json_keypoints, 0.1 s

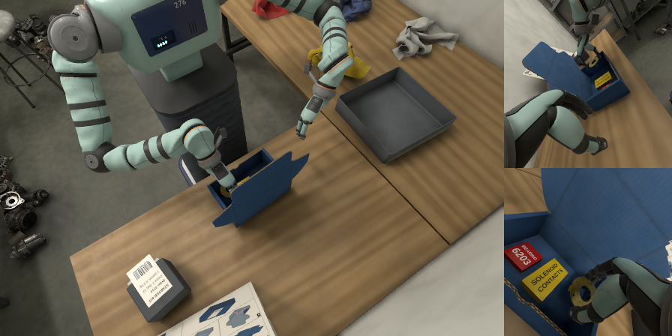R 446 -79 927, -1 0 -100, 100 8 -1, 52, tips 12 11 104, 17 78 107, 4 73 105. L 434 208 989, 1 0 -100, -40 92 -1, 44, tips 13 -11 105, 18 -68 105, 3 -68 105. Base. Camera 791 -159 1710, -41 19 -89, 53 84 -6
{"right": {"points": [447.1, -79.3, 1046.6, 410.1, -82.0, 926.9, 481.9, -76.5, 926.3], "thumb": [12.1, 10.7, 104.1], "index": [17.4, 77.8, 107.2], "middle": [3.9, 72.8, 105.5]}, "left": {"points": [432.6, 207.9, 1109.2, 421.2, 236.8, 989.0, 446.8, 178.4, 989.5], "thumb": [12.7, -11.3, 104.6], "index": [17.8, -67.6, 105.4], "middle": [3.4, -67.7, 105.3]}, "base": [0.0, 0.0, 0.000]}

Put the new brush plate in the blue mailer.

{"right": {"points": [456.7, -76.5, 1020.1, 428.0, -78.2, 900.2, 484.7, -73.8, 900.1], "thumb": [11.3, 19.0, 103.2], "index": [17.5, 77.6, 107.2], "middle": [4.2, 64.6, 104.5]}, "left": {"points": [432.5, 207.8, 1109.5, 421.1, 237.0, 989.2, 446.9, 178.2, 989.7], "thumb": [12.8, -11.7, 104.8], "index": [17.8, -67.8, 105.4], "middle": [3.4, -67.5, 105.3]}, "base": [0.0, -0.1, 0.000]}
